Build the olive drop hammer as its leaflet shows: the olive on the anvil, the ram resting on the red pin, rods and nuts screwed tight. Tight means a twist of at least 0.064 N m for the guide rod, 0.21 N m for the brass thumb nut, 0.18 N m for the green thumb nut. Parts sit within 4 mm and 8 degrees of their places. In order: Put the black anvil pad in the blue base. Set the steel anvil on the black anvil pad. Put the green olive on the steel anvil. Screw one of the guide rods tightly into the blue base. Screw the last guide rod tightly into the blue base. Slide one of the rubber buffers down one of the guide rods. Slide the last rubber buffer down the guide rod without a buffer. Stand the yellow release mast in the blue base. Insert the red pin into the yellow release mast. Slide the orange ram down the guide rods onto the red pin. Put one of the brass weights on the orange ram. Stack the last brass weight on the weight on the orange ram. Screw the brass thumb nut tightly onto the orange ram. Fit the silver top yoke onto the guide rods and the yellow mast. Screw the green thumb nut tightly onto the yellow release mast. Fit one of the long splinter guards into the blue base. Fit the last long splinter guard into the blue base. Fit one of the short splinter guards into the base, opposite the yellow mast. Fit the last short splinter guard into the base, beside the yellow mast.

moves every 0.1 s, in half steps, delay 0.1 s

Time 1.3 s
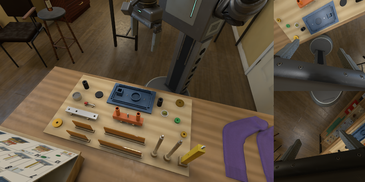C552 R493575469500600500553500415110e468502527 L503576374500600500447500585110e561504352

B495500422
B495500428
B495500432
B496500441
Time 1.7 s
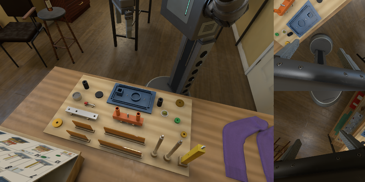C552 R497575490500600500534500406110e484502553 L486576396500600500466500594110e538504362

B497500449
R500498497 B497500459
R499500496 L500500497 B498500472
L502500496 B499500484
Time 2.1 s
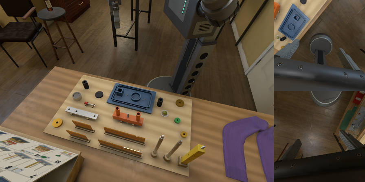C552 R500575503500600499522500402110e496502566 L478576410500600500478500598110e525504370

R499500496 B502500494
L501500494 B509500500
B521500502
B534500502
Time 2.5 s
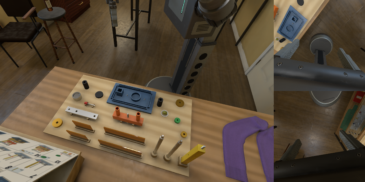C552 R498574503499600500521500402110e493502566 L475576410500600500479500598110e521504370

B545500502
B554500502
B562500501
B565500501
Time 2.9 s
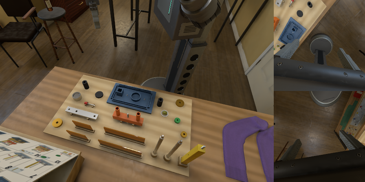C552 R475575498500600500521500402110e471502561 L453576406500600500479500598110e499504365

B566500501
B564500501
B561500500
B555500500
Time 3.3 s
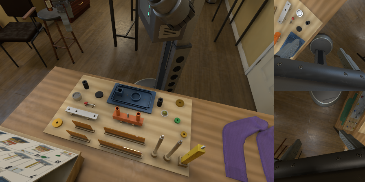C552 R452575493500600500521500402110e451502557 L429576400500600500479500598110e479504361

B545500500
B534500500
B523500500
hold
